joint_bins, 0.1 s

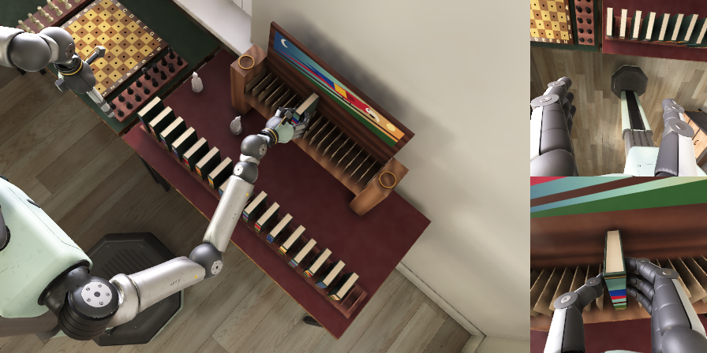R joints 45 18 -30 72 -2 -46 126, 877 -216 303, 92 -4 -40, -4 -100 1, 20, tips 0 -22 145, 23 15 146, 0 15 146, -23 15 146. L joints 154 34 -123 114 -78 49 -109, 435 190 507, 0 0 -100, 0 -100 0, 126, tips 0 76 145, 23 -74 147, 0 -74 147, -23 -74 147. Torso joints 819. Base. Camera 302 -487 1552, 26 16 -95, 67 -74 6

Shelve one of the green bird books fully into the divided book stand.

129 127 128 124 129 130 127 9 128 128 128 128 128 128 128 128 128 128 128 128 128 128 128 128 128 128 128 255 128 128 128 128 128 128 128 128 128 128 128 128 128 128 128 128
